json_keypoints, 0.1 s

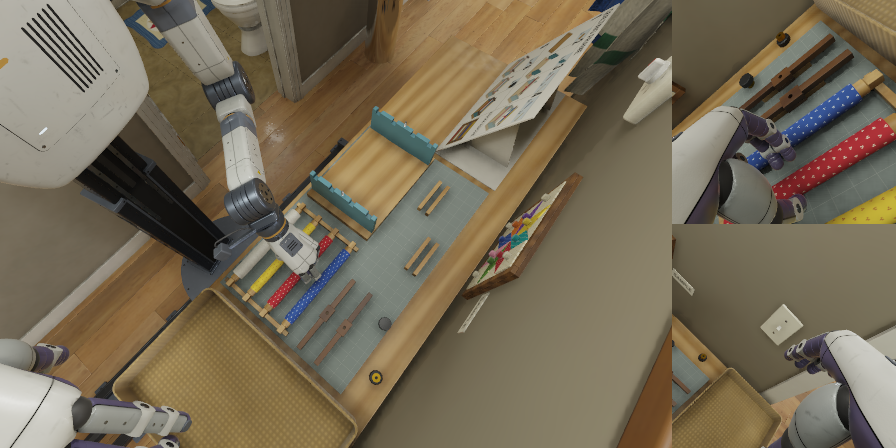R 445 -231 519, 0 0 -100, 100 0 0, 96, tips 15 -12 123, 21 106 124, 4 106 125, -13 107 122, -28 104 102. L 422 -4 53, 0 0 -100, -97 23 0, 32, tips 15 -23 124, 24 -70 125, 6 -70 125, -10 -40 66, -22 -39 60. Base. Camera 593 -128 802, -18 32 -93, 90 44 -2
{"right": {"points": [444.7, -231.1, 639.4, 386.7, -231.0, 519.4, 502.7, -231.0, 519.4], "thumb": [15.0, -12.0, 123.1], "index": [21.1, 105.6, 124.2], "middle": [4.0, 106.3, 125.3], "ring": [-12.5, 106.7, 121.6], "little": [-28.1, 104.4, 102.2]}, "left": {"points": [422.9, -4.4, 173.4, 397.3, 2.1, 53.5, 447.7, -9.9, 53.3], "thumb": [15.0, -23.4, 124.3], "index": [23.7, -70.4, 125.3], "middle": [6.4, -70.0, 124.9], "ring": [-9.8, -40.1, 66.1], "little": [-21.6, -38.9, 59.8]}, "base": [0.0, 0.0, 0.000]}

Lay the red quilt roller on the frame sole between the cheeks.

{"right": {"points": [445.0, -230.5, 639.5, 387.0, -230.5, 519.6, 503.0, -230.5, 519.5], "thumb": [14.9, -12.0, 123.1]}, "left": {"points": [422.5, -3.3, 153.4, 396.8, 3.0, 33.5, 447.3, -9.0, 33.3], "thumb": [15.1, -23.5, 124.3], "index": [23.8, -71.1, 125.3], "middle": [6.3, -70.1, 124.8], "ring": [-10.2, -40.1, 65.7], "little": [-21.5, -38.9, 59.9]}, "base": [-0.1, -0.1, 0.000]}
